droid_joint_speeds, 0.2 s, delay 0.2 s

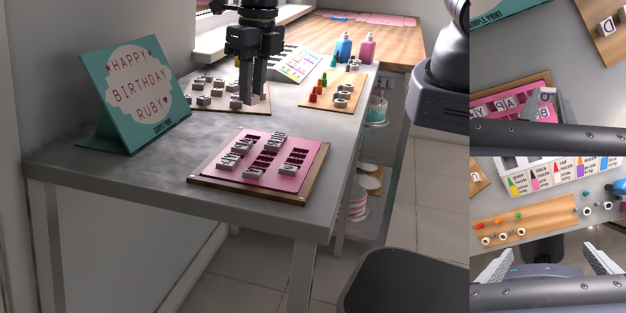R joints -27 13 4 105 -19 73 38, 365 -95 270, 0 0 -100, 0 -100 0, 110. L joints 27 25 -7 101 -20 44 -33, 393 444 79, 0 0 -100, -22 -98 0, 25. Torso joints 491. Camera 16 1236 322, 42 -82 -39, -88 -48 6

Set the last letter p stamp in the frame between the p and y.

[0.00, 0.00, 0.00, 0.00, 0.00, 0.00, 0.00, 0.00, 0.61, 0.09, 0.30, -0.30, -0.05, 0.11, -1.82, 0.86, 0.000]
